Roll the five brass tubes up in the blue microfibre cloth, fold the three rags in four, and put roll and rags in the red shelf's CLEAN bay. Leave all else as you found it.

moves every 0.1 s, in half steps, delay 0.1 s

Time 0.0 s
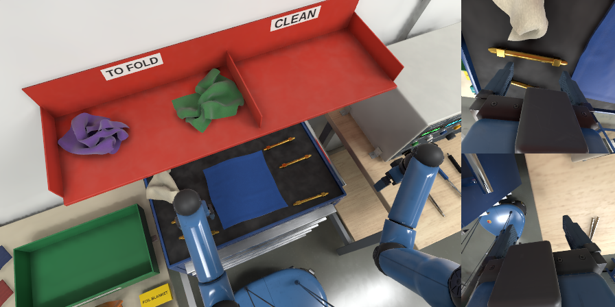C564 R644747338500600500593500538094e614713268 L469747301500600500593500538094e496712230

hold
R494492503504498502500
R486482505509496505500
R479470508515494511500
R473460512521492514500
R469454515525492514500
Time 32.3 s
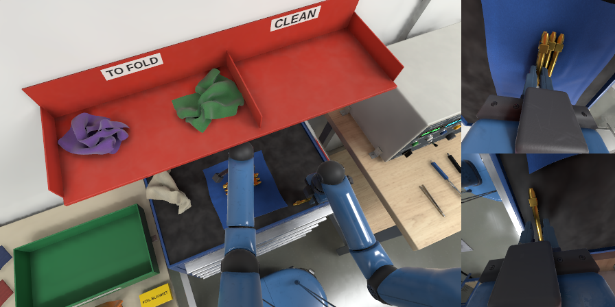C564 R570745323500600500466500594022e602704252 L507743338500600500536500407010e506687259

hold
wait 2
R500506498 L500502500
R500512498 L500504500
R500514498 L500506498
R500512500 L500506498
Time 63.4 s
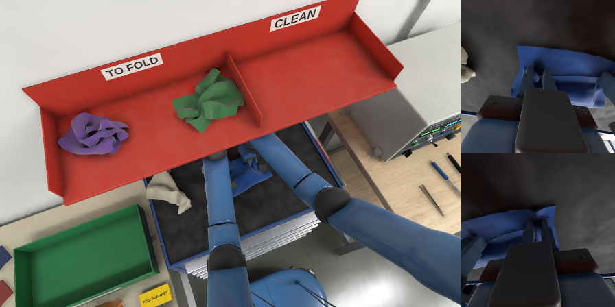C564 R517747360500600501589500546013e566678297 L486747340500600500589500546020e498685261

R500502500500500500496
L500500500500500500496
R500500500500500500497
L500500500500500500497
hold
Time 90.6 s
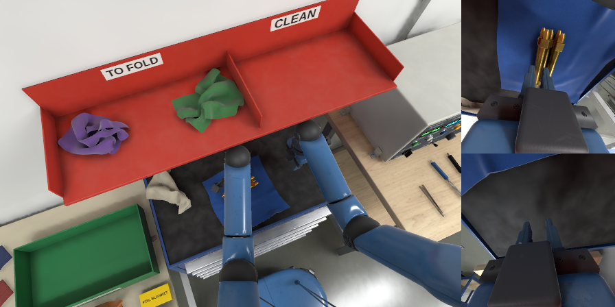C564 R556740354500600500463500593030e589695282 L504740332500600500555500416015e505691253

R482500506504522504500 L484500499506480499500
R479500508504528504506 L480500498506476499500
R477500508504530504500 L478498498506474501500
R477500508504530504500 L476498500506474501500
R477500508505530506500 L478500500506476499500
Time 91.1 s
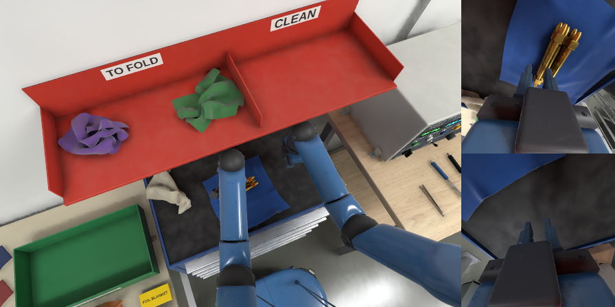C564 R551740356498600504486496599026e587694283 L498739332499600505571505430026e503692250

R477500508505530506500 L478500500506476499500
R478500506504530504500 L478498500506474501500
R479500508504528504500 L478498500506474501500
R477500508504528504500 L478498498506474499500
R477500508504530504500 L478500498506474499500
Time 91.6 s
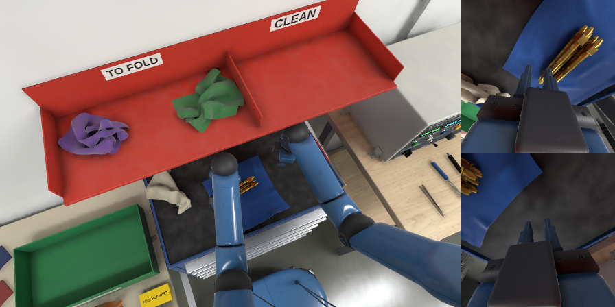C564 R544741359495599509515492599026e585694284 L492739332497599511586508450026e502694248

R476500506505528506500 L480500502506474499500
R476500506505526506500 L482500504506474499500
R476500506503526506500 L485500507506472499500
R478500506503526508500 L487502509506470497500
R478500506503524508500 L487502509506472497500
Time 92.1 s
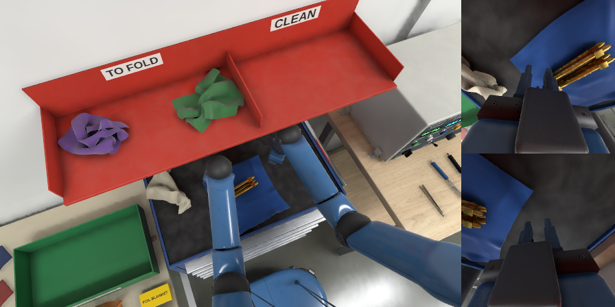C564 R538741361493599514541490591026e582692284 L487740333494599515596509475026e500694246

R476502504501524506500 L487502509506472497500
R474500506501526508500 L487502509508470497500
R476500506501524508500 L487502509508470497500
R476500506503524506500 L487502509506470497500
R476500506503524506500 L487502509506472497500
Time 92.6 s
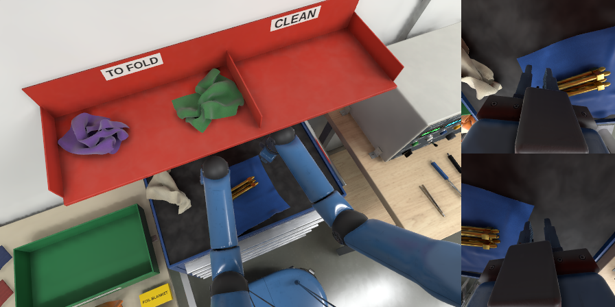C564 R531741362490598517562493578026e580691285 L483741336492598519600507504026e499694246

R476502504501524508500 L487502509506472497500
R478500506501526508500 L487502509506470497500
R478500506503526508500 L487502509506470497500
R476500506503524508500 L485502507506472497500
R476500504501524506500 L485502509508472497500
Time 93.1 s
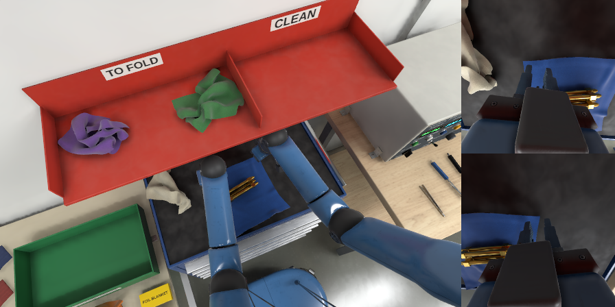C564 R525742364488597521580496560026e577690286 L479741339489597522595504532026e499694247

R476500506501524506500 L487502509508472497500
R482502504503520506500 L489502507506476497500
R486500503502514504500 L492500505504482500500
R494500501500508502500 L496500502502490500500
R498498500
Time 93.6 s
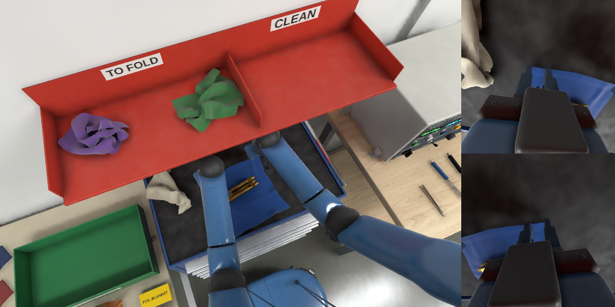C564 R519742365488596524589500545026e575689287 L476742341485596524585500552026e498693248

hold
hold
R500510500 L500508500
R500520502 L500520502498502500500
R500524502 L498524504
R500522502 L498520504
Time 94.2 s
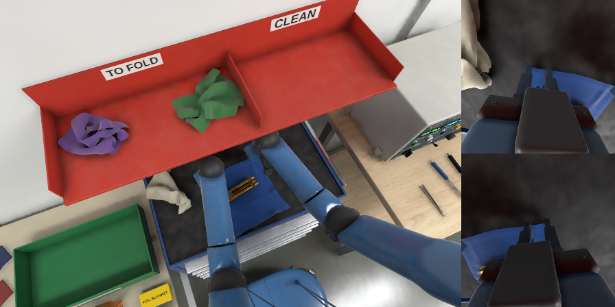C564 R519744365488596524590500544026e574688287 L476744341486596524585500552026e498693248

R502514500 L500512502
hold
hold
R500500498
hold
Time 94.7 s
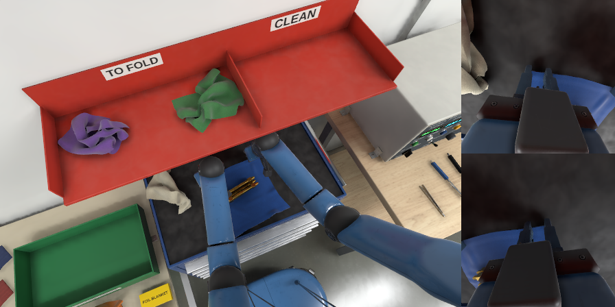C564 R519747366488596524590500544026e574688287 L476747341486596523586500552026e498693249

R500504500 L500502500
R500506502 L500504500
R498508502 L498506502
R498510502
R500510502
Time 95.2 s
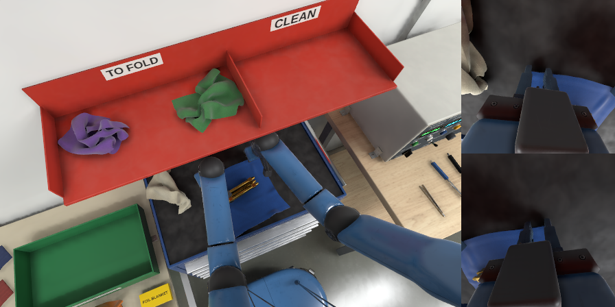C564 R519747366488596525590500544026e574688287 L476748342486596523586500552026e498692249

R500510502500500500500
hold
hold
R498510500500500500497 L500504502500500500497
R496510498 L502506504
R494510499 L505506506
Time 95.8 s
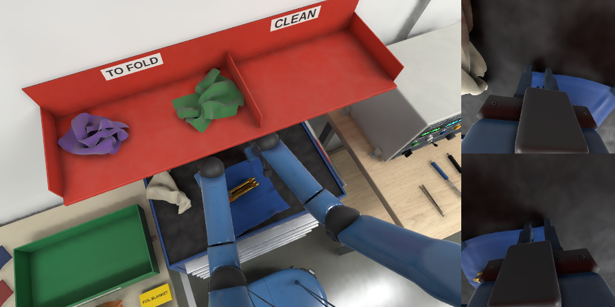C564 R519747366487596525590500544025e574688287 L476748342485596524586500552026e498692249

R494512499500500500497 L507506505
R494512497 L504506504500500500497
R496510496500500498497 L504506504
R494512497 L505506506500500498497
R494512497498500500497 L507506505
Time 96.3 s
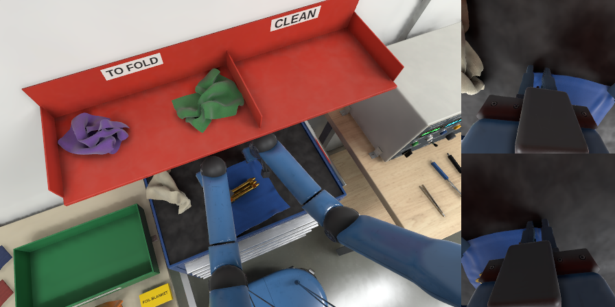C564 R518747365488596526590499544017e573688287 L478748343485596524586500552017e498692250

R494512497 L504508504498500500497
R498512498498500500497
L500506502500502500497
R500512500498500500497
L500508502500500498497
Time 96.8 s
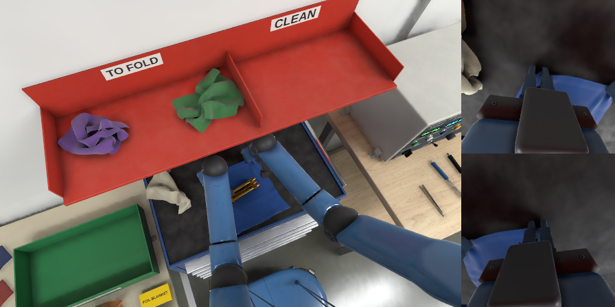C564 R517747365487596525590500544007e573688287 L478748343485596524586500551013e498692250

R502512500500500498497
L500506502498500500497
hold
hold
R500504500 L498500502500500500497
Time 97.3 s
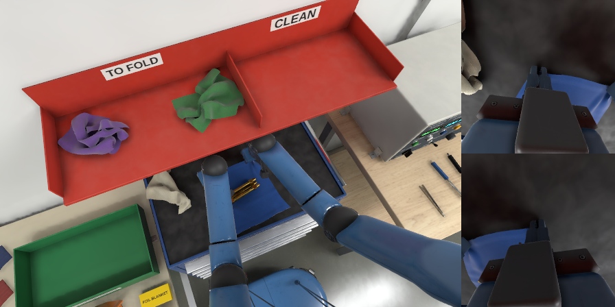C564 R517747365487596526590500544004e573688287 L478748343486596523586500551006e498692251

R500496500 L498492504502500500500
R500492502500500500500 L497488510504502502500
R500490504502502502500 L495488514504506502500
R500488502504502502500 L497486514504510502500
R502488500506502503500 L499486510506510503504
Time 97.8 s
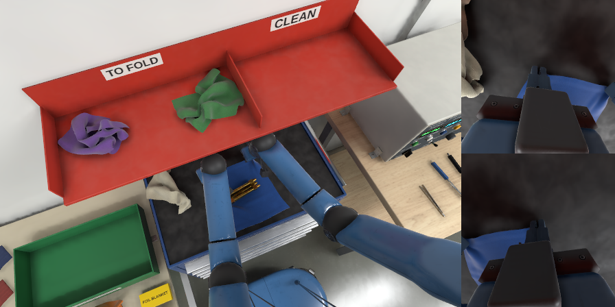C564 R517746365487596526590500543004e573688287 L478745345486595526587500549004e498692251

R503486494509500505500 L502484500509508505500
R505484490510496505500 L505482491510508505500
R505482486510496505500 L509480485510508505500
R505482484510496503500 L509480483510506505500
R506484481512494501500 L508482481509508507500
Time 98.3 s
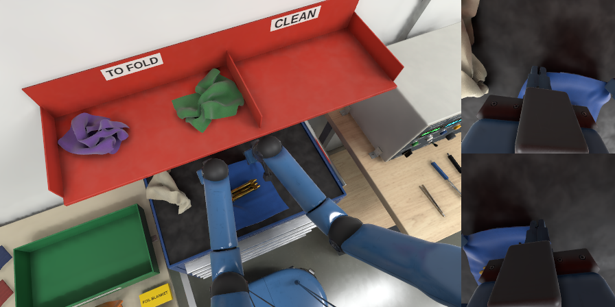C564 R518741363482592534589500545004e577692281 L479740344484592535591500542004e499694245

R508486481514494499500 L510484481509510507500
R508486481512494497500 L512486481509512507500
R508486481512494497500 L510486479507512507500
R507488483510494497500 L509488483507508505500
R505492488508496497500 L507492487504506504500
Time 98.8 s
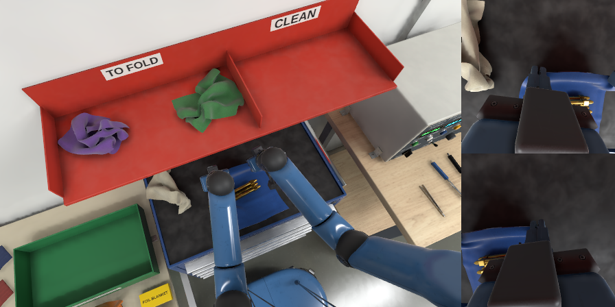C564 R520737358482588544586493550004e582697273 L482736339482588544594503533004e502699235

R501496494 L503496494502504504500
R500500498502498500500
hold
hold
hold
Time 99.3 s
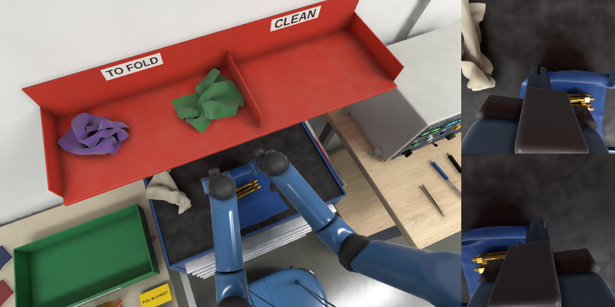C564 R520737356481587546585491551004e584698270 L482735338481587546595504531004e502700232

hold
R503496494502498500500 L503496492502502502500
R507492487506496499500 L505492484502504504500
R508488479510494499500 L508490477505506506500
R510486475512492499500 L511488471507508507500
R512486473510490497500 L511488469507508509500
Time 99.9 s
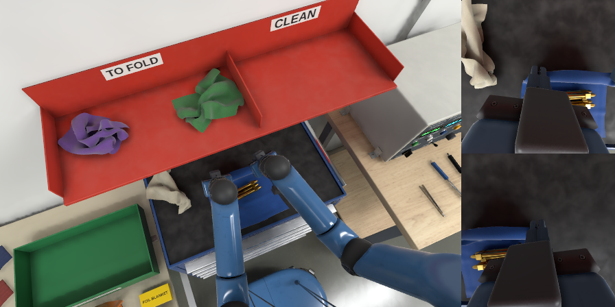C564 R521735354480585549584489553004e586700267 L483734335480585549596506528004e503701228

R512488473510490497500 L511488469507508509500
R512494473512492497500 L511492471507508507500
R511498471512492497500 L513498471505508508500
R511498471510492497500 L513500469505506508500
R511500471510492497500 L513500469507506509500
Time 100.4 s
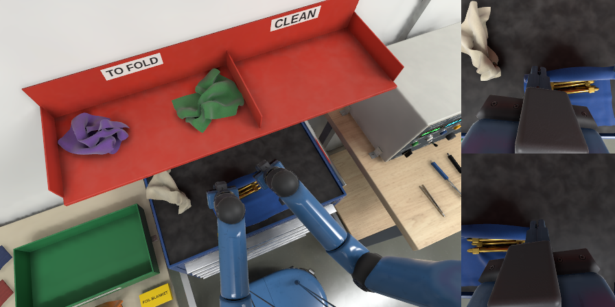C564 R524733346478580556579481559004e593702258 L487732326478580555597512521004e505703216

R511504471510492497500 L513504469507506509500
R511506471510492497500 L511508469505506508500
R509510471510492497500 L511512471505506506500
R510514473508494497500 L512516473505506506500
R510514479506496497500 L508514479503504506500
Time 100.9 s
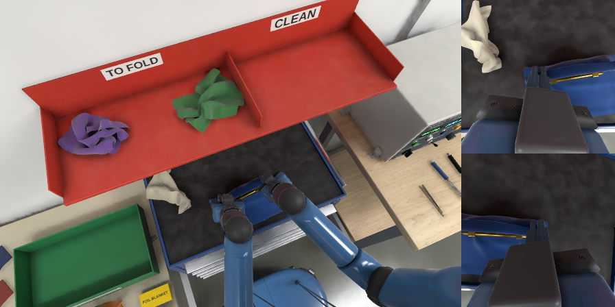C564 R527734338475575561573473563004e601704250 L491733318475575561597518517004e505704204

R507510485506496497500 L507510485503502506500
R503506492 L503506492
hold
hold
hold
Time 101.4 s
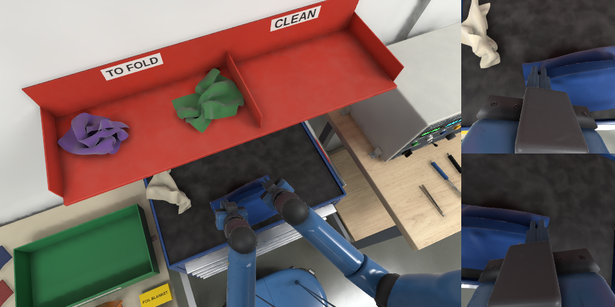C564 R529736334474573563571470563004e605704246 L492736314474573563597521515004e505704198

R504502498500502502500 L500504496500500498500
R506506495500504504500 L499508492504498498500
R508510495503506506500 L499510486506494497500
R510514495503506508500 L501514484506492495500
R510516495501508508500 L499518488506492495500
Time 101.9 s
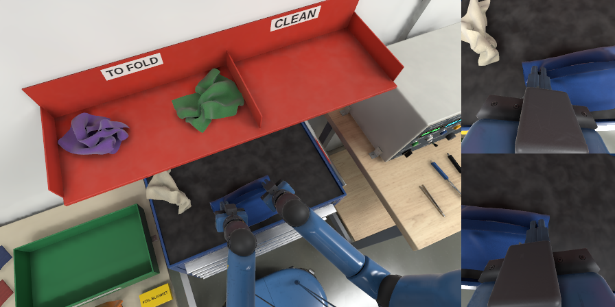C564 R530738334474572564574472561004e606704245 L492737313474572564597519518004e505704196

R508518497501508508500 L497520490506492495500
R506518499501508506500 L497518492504492496500
R506516501500506504500 L497516494502494496500
hold
R504504502500502500500
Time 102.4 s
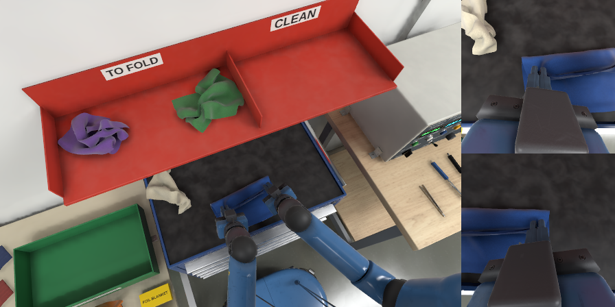C564 R531741333472570566579478557004e609704243 L492741311474570566596512525005e505703192

L498502498500500502500
hold
R502500502
hold
hold
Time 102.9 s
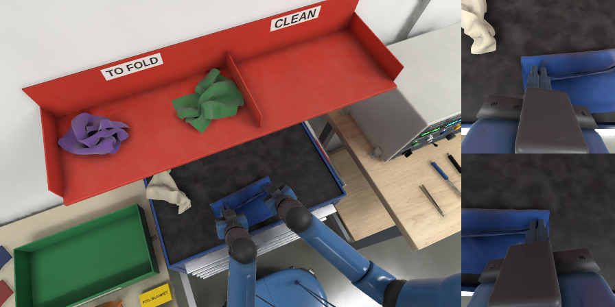C564 R531742333472569566580479556004e609704243 L492741311474569567596512525005e505703192

R500500500500500500500 L500500500500500500500
hold
hold
hold
R500500500500500500500 L500500500500500500500
